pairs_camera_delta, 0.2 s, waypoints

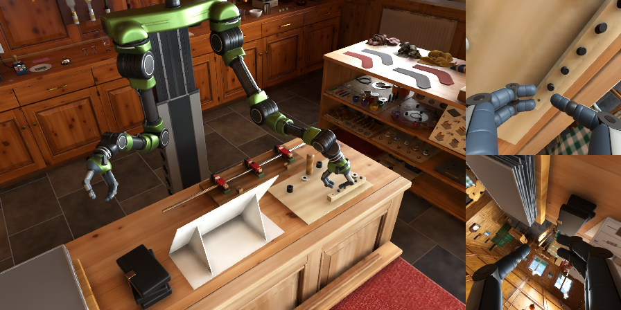R -460 141 1264, 19 91 -35, 64 15 75, 41, tips 0 -30 145, 12 29 147, -12 29 147. L 443 139 1557, 6 82 57, 91 19 -38, 19, tips 0 19 129, 12 -18 131, -12 -18 130. Base. Camera 1967, -6 -81 -58

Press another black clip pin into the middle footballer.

R: position x=+0 y=+0 z=+0 thumb thumb_x=+0 thumb_y=+0 thumb_z=+1 index index_x=+0 index_y=+0 index_z=+1 middle middle_x=+0 middle_y=+0 middle_z=+1 | L: position x=+10 y=+9 z=+0 rotation rx=+0.4 ry=+0.6 rz=+0.7 grip=-1 thumb thumb_x=+0 thumb_y=+0 thumb_z=+0 index index_x=+0 index_y=+0 index_z=+0 middle middle_x=+0 middle_y=+0 middle_z=+0 | base forward=+0 left=+0 turn_left=+0.0
